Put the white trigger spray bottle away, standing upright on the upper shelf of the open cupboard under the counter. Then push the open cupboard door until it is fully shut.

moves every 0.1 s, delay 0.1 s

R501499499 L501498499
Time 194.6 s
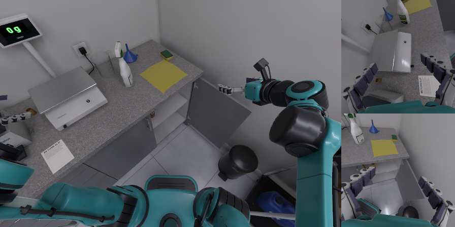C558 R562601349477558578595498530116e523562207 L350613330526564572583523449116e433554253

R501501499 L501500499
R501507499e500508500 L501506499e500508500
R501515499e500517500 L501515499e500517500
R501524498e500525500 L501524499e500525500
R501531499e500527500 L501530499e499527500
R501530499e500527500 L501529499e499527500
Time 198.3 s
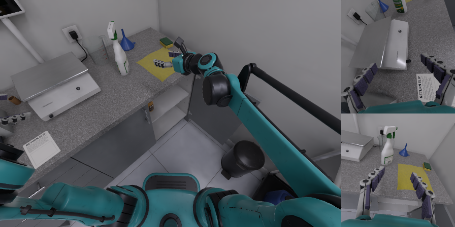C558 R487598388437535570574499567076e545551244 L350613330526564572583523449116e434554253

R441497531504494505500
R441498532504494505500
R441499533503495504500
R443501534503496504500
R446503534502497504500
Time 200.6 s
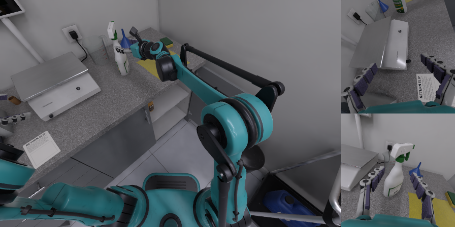C558 R442600416427524564566500575076e530560280 L350613330527564572583523449116e434554253

R474505522
R469507526
R469508526
R472507525
R477506520
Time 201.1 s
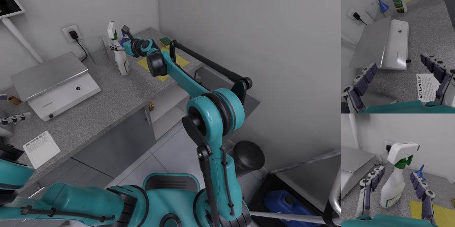C558 R430604427427524564566500575076e522569291 L350613330526564572583523449116e434554252

R482504516
R489502509
hold
hold
hold
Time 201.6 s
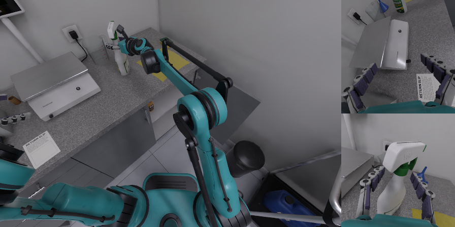C558 R425606431427524564566500575076e519573296 L350613330526564572583523449116e434554252

R501498499500500500460
R501498499500500500460
R501498499500500500460
R502498499500500500460
R502498499500500500462
hold
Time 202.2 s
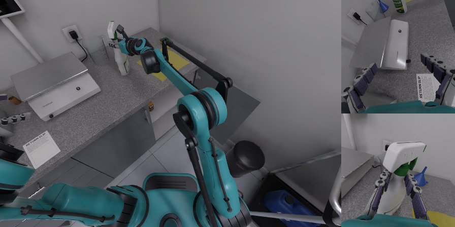C558 R425606431427524564566500575029e519573296 L350613330527564572583523449116e434554252

hold
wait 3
R502489497
R505481495
R514472488
R526469479
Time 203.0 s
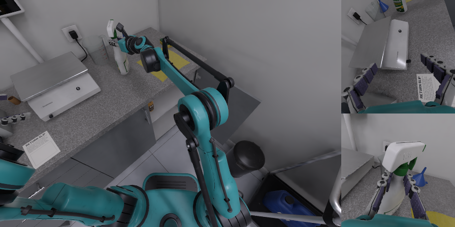C558 R426602430427525564566500575029e520571294 L350613329527564572583523449116e434554252

R540471472
R551477469
R557484468500499501500
R560489468
R560493469
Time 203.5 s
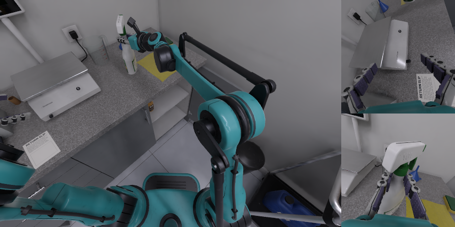C558 R446594418426524563565501576029e531560279 L350613330527564572583523449116e434554252

R561495469501499500500
R561497469
R562498469
R562498470500499500500
R562499471
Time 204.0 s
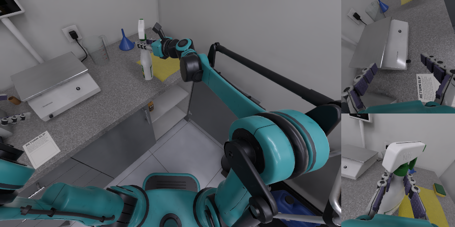C558 R472594405426524563565500576029e541553264 L350613330527564572583523449116e434554252

R561500471
R562501472
R562503472
R562507474
R559515477
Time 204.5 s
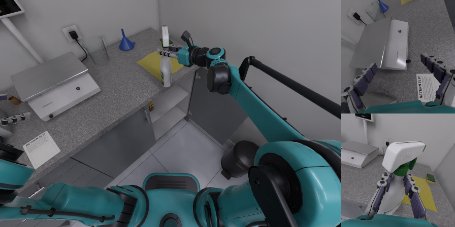C558 R497596394425524562564500577029e545551252 L350613330527564572583523449116e433554252

R556524482
R549535489500501500500
R543545495
R536553501500502499500
R530558504500502499500
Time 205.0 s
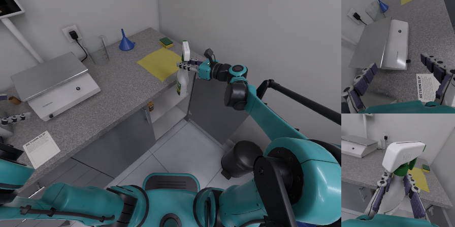C558 R517612390426523563565501576029e548552257 L350613330527564572583523449116e433554253

R525559506500503499500
R522560507
R520560509500503499500
R519561510499503499500
R517561511499504499500
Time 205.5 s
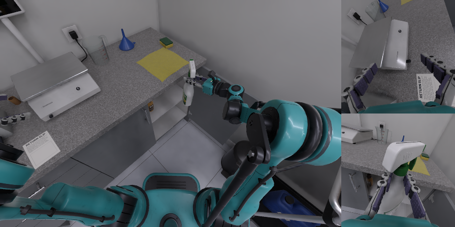C558 R527639394429523566568500573029e554559279 L350613330527564572583523449116e433554252

R515561512499504499500
R512561514499504499500
R511561516499503499500
R508560518499503499500
R505559520
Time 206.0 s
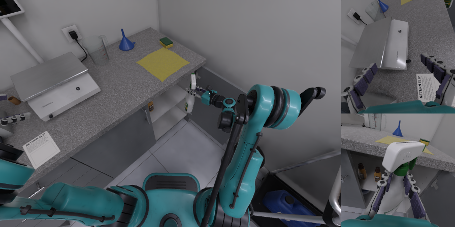C558 R532669401433523570572500569029e561575302 L350613330526564572583523449116e433554252

R498557525499502500500
R492554529
R483546533
R478536535
R476524531500500499500
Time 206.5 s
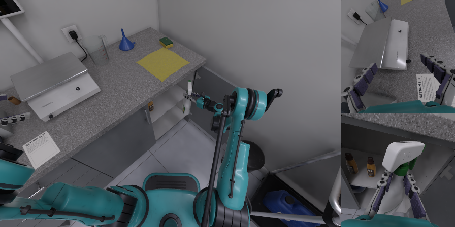C558 R527690413433524571573501568029e560596319 L350613330526564572583523449116e433554252

R480514525
R487505514
hold
hold
hold
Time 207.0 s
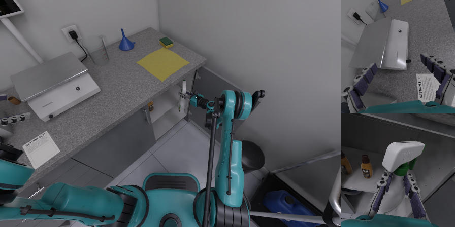C558 R521694420434524571573500568029e557601322 L350613329526564572583523449116e433554252

hold
hold
R494498508
R486501517
R475508528500499500500
R468512533
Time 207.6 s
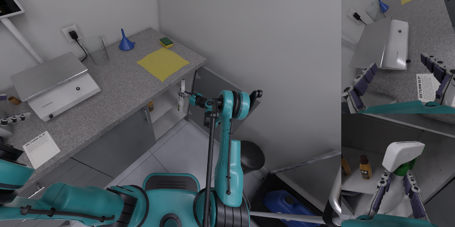C558 R517696425433524571573500569029e554604324 L350613330526564572583523449116e433554252

R463510538
R462504539
R464500537
R468500532
R474501527
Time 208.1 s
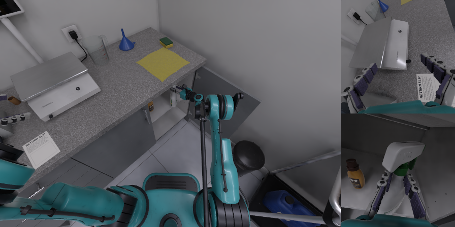C558 R502699441433524570572500569029e545614327 L350613329526564572583523449116e434554252

R479501522
R484502517
R488503513
R491505509
R494504506
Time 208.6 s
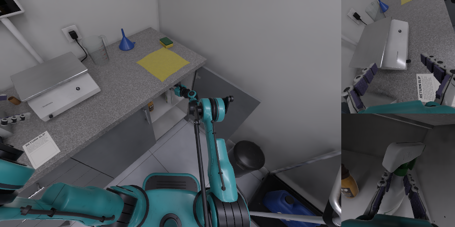C558 R494702449433524570572500569029e541621329 L350613329526564572583523449116e434554252

R497502502
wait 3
R501498499
R501500499
R501502499
R501497499
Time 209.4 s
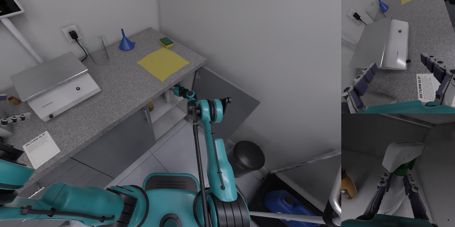C558 R493703450433524570572500569029e541623330 L350613330527564572583523449116e434554252

hold
hold
hold
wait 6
R501498499500500500523
hold
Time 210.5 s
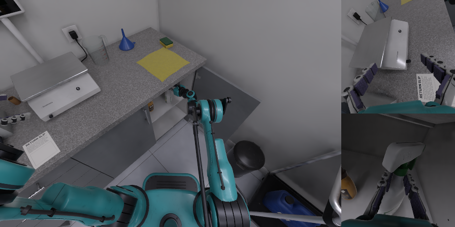C558 R493703450433524570572500569029e541623330 L350613329527564572583523449116e434554252

hold
hold
hold
hold
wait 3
R504498496
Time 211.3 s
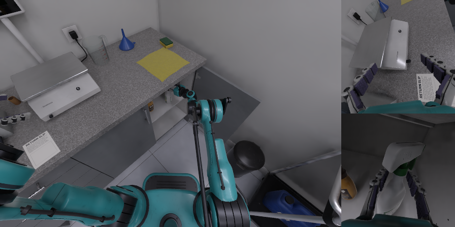C558 R493703450433524570572500569052e541623330 L350613330527564572583523449116e434554252

R508498491
R514497485
R519496479
R527496472
R533495465
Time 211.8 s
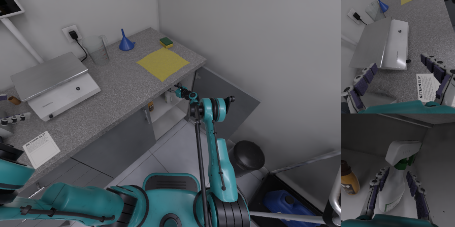C558 R499703444433524570573500569052e544618329 L350613330527564572583523449116e434554252

R541490461499499499500
R546484459498498496500
R549479461496498494500
R548476464494498493500
R541477471494499493500
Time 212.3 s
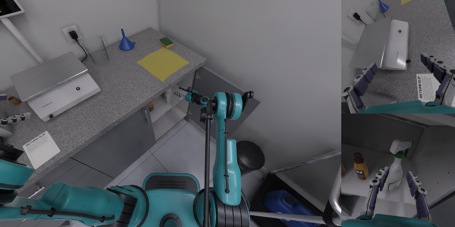C558 R520696426434532568571499570052e554603324 L350613330527564572583523449116e433554252

R533480478495500495500
R521487487497500497500
R511493493
hold
hold
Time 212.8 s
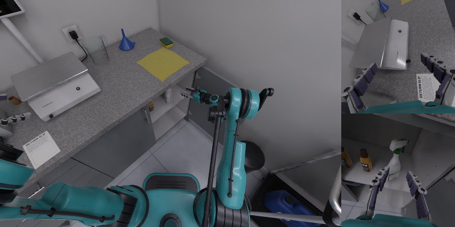C558 R527692422435537567571498570052e558595319 L350613330527564572583523449116e433554252

hold
R510493494499500499460
R520487488497500497460
R534479481496501496460
R543473476494501495460
R551470473494501494500
